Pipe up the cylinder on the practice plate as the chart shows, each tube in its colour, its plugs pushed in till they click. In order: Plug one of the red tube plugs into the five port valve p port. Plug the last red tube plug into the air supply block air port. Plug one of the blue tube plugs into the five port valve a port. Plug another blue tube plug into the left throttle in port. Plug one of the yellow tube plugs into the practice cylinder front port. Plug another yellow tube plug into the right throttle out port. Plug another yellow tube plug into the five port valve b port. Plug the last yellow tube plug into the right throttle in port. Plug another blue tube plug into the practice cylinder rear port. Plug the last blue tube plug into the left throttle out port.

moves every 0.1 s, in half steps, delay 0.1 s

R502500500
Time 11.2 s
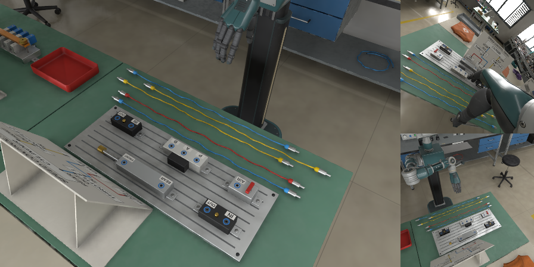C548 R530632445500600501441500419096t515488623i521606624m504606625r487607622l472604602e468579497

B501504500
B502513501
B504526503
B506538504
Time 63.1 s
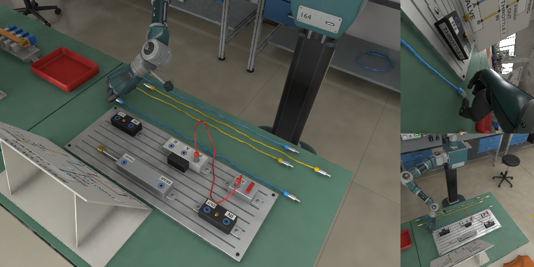C548 R436692461461583539429500429014t517527606i517567608m506544575r490541566l479539559e479609532

R504520504
R508512508
R511504514504500502500
R513500519508498506500
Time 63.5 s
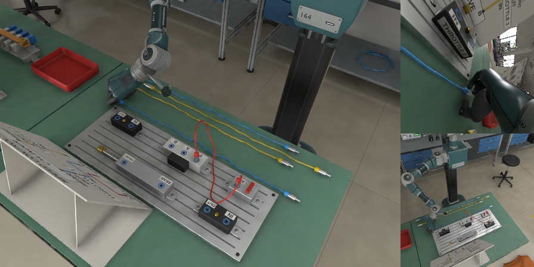C548 R436696462465585540424500435014t517527606i517567608m506544575r490541566l479539559e479610530

R515500517510496510500
R515500517515494515500
R516500513521490521500
R514502509525488523500e497506474
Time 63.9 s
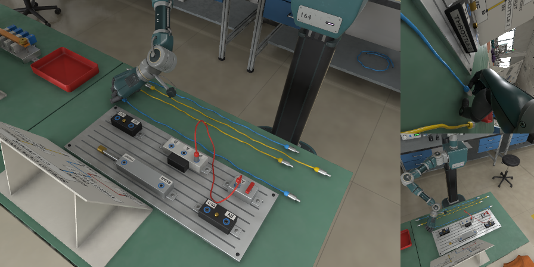C548 R439696466458579545426500433014t517527606i517567608m506544575r490541566l479539559e479611530

R514502505523488523500e497506470
R510502500513492515500
hold
R502500502t501500501
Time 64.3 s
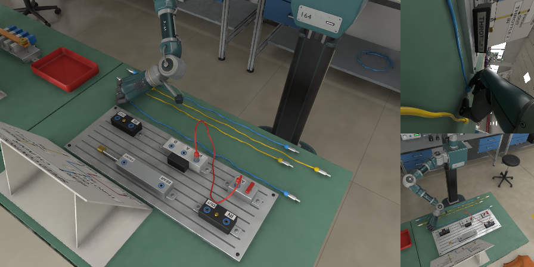C548 R440696467444565552432499427014t517527606i517567608m506544575r490541566l479539559e479612526

hold
hold
R502498500t501499501
R502498498
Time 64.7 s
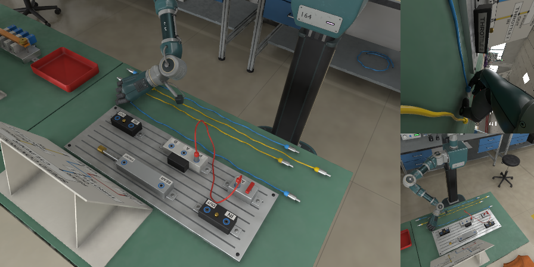C548 R440696467444564552432500427013t516527606i517567608m506544575r490541566l479539559e479612526

R502500496
R504504494t502499501
R506504496
Rt503500500
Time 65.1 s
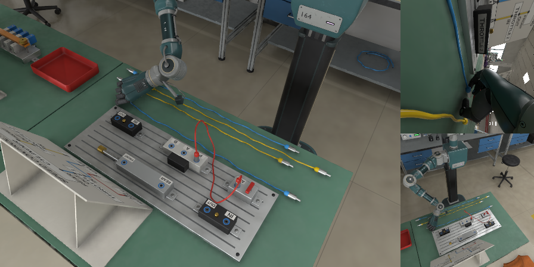C548 R440696467444564552432500427014t516526607i517567608m506544575r490541566l479539559e478612525

R504502500502500500500
hold
hold
Rt504500500
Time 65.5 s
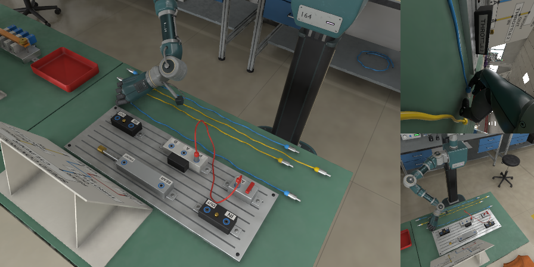C548 R440696467444564553432500427014t516526606i517567608m506544575r490541566l479539559e478612524

hold
hold
Rt502502501i500498500
R506502500t501505500i500495500
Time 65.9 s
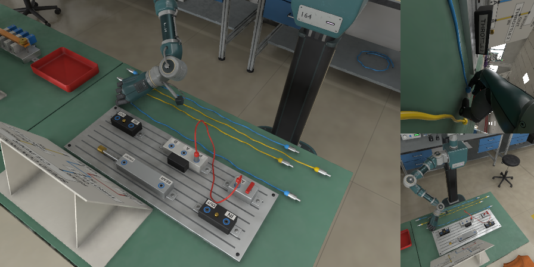C548 R440696467444564553432500427014t517527606i517567608m506544575r490541566l479539559e478612524

R506502502
Ri501495500
Ri501495500
Ri501495500
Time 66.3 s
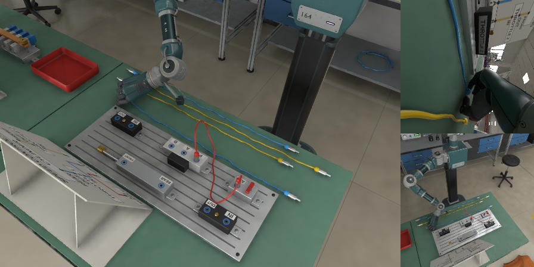C548 R441696466444564552432500427007t517531606i518563608m506544575r490541566l479539559e478612524

R504504502500500500500t500502501i500495500
Rt500503500i500495500
Rt500504500i500495500
R504504504t501503498i501495497m500500499r500500499
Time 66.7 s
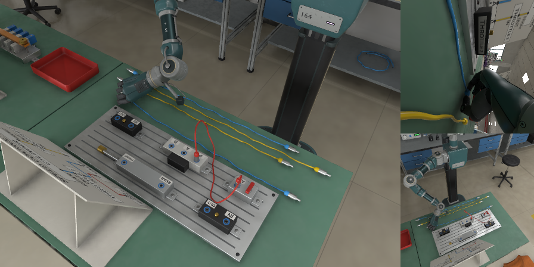C548 R441696466443564552432499427004t517533606i518560608m506544575r490541566l479539559e478613524

Rt502513493i503487492m500500497r500500497l500500498
Rt503521487i505479485
Rt503523486i504478484m500500497r500500497l501500497
Rt503523485i503476483m500500497r500500497
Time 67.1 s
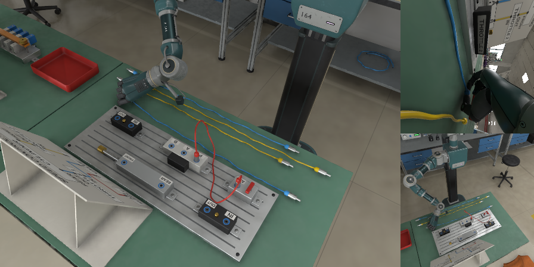C548 R441696466443564552432499427002t517535606i520559608m506544572r490541564l479540558e478612525

Rm500500497l501500498
Rt504524484m500500497r500500497l500500498
R502502504t504522485i505478484m500500497l500500498
R502488504t503519488i504481487m500500497r500500497l500500498
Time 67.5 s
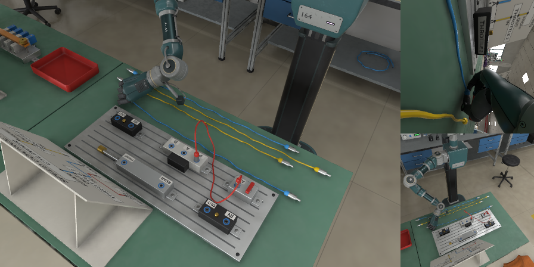C548 R441696466443564552432499427002t517535606i519559608m507544568r490541561l479540555e478613525

R504468502500500500500t502516490i503483489m500500497l500501498
R510438492494502498500t501514492i503485491m500500497r500501497l500501498
R519420485486506493500t500509495i502489494m500500497l500501498
R527416473473512487500t500505497i500493496m500501498r499501498l500501498e501468524
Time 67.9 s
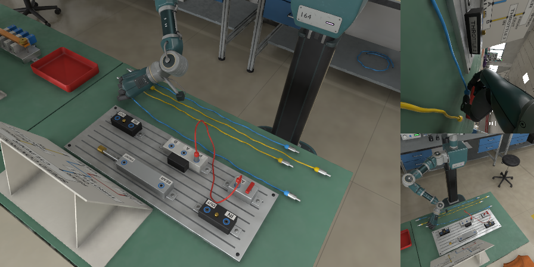C548 R442690466444565552432499427002t518534606i519559608m507544564r491541558l479540552e479610528

R534422461461516482500t500504497r499501499e503476520
R542436452455520480500t501506497l500501499e502486512
R548452448455520478500t500505498i501494497r500502499e500492496
R552464442455520478500e498494490
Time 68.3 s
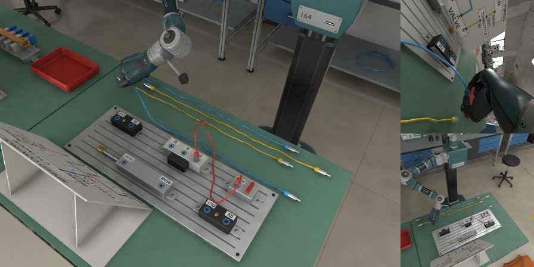C548 R448675458458582538423490437003t518534606i518558608m507545562r490542556l478542551e479605532

R553470438455520480500r500501500e497496484
R555476438455520480500
R557480438455518478500
R557484438455518478500
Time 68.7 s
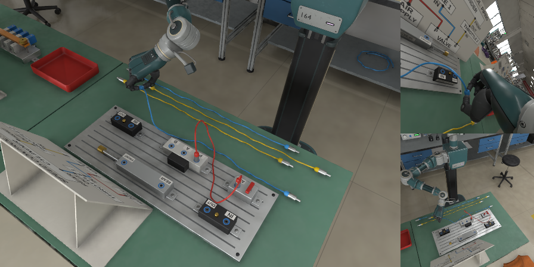C548 R460669444475596513413483453003t518534606i518558608m507545562r490543556l478542550e478605529

R557486438455520478500
R557490436455520478500
R557492436453520478500e499514470
R557494436453520480500e499516468
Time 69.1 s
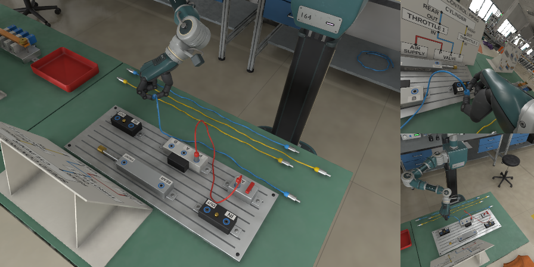C548 R472666429490598482405485472003t518534606i518558608m507545562r490543556l478542550e478607524

R557498436453520480500e502524462
R559506434455518478500e504532456
R559516434457518480500e506538450
R552532442467514485500e508540450
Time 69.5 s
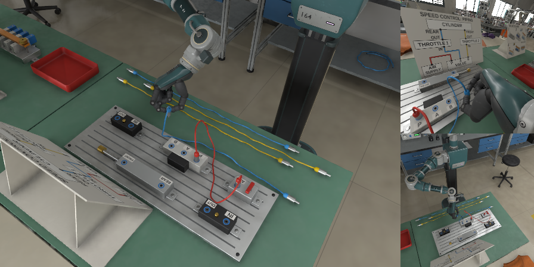C548 R483666414499587451401493490003t517534606i518558608m507545562r490543556l478542550e478612515

R542544454476510489500
R525542471
R512534488
R506520498
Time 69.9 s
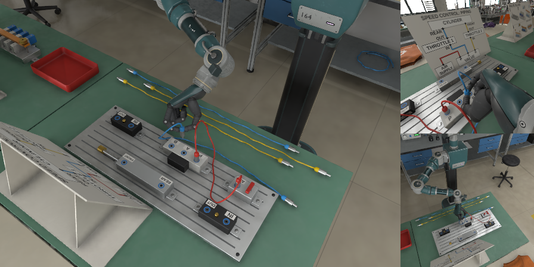C548 R492674403501577436400500498003t518534606i518558608m507545562r490543556l478542550e480620506

hold
R502502500
hold
hold
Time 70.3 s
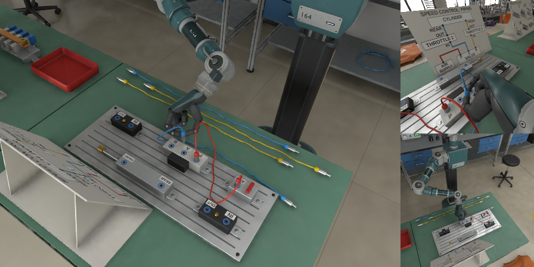C548 R492677403501577436400500498003t518534606i518558608m507545562r490543556l478542550e480621505

hold
hold
hold
R505498486500500504500
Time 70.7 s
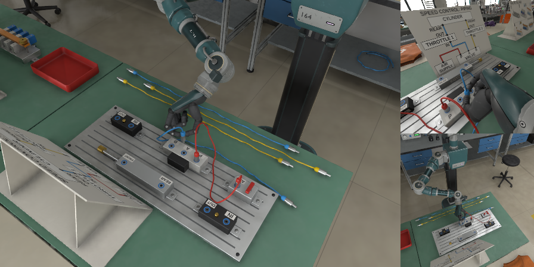C548 R492677403501577436400500498003t518534606i518558608m507545562r490543556l478542550e481622505

R505498470500500506500
R507502464500500506500
R505508472
R505512484
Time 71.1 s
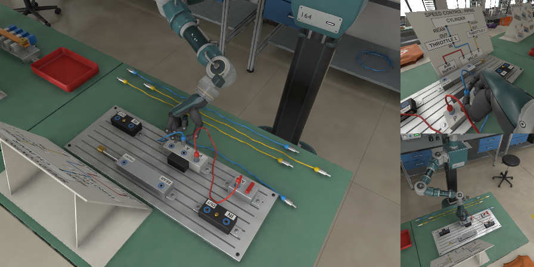C548 R493677398499577436400497498003t518534606i518558608m507545562r490543556l478542550e482623500

R502516496e502504494
R502516500e502502494
R502514500
hold
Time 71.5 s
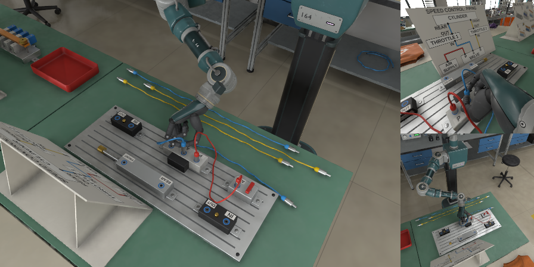C548 R493680396499577436400497498003t517534606i518558608m507545562r490543556l478542550e482624498

R502504502
Rt500506497i501493497
Rt501507497i502492496
Rt501511495i502489494m500500501l500500501
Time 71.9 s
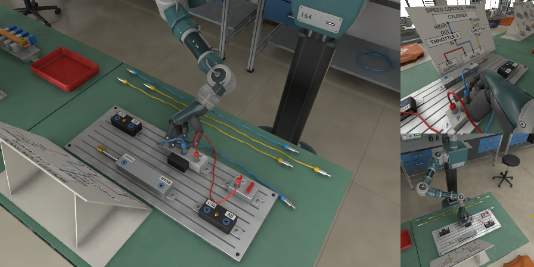C548 R493681396499577436400497498003t518534606i518558608m507545562r490543556l478542550e483624498

R502504502500500502500t502517490i504483489r500499501
R502504504t503525484i505477483
R504506504t503525483
R504508504500502502500r500501499
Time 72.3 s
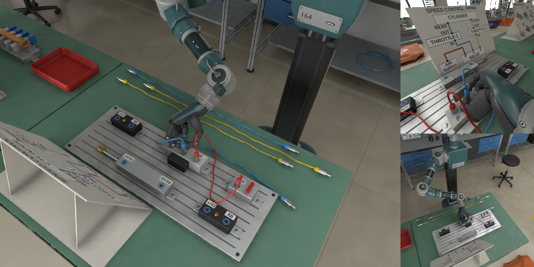C548 R493681396498577436400496498003t518534606i518558608m507545563r490542557l478542551e483624498

R504512502500502504500i505476482
R504518502502500504500t502525483m500500499
R504520502502500506500
R504526504502500506500
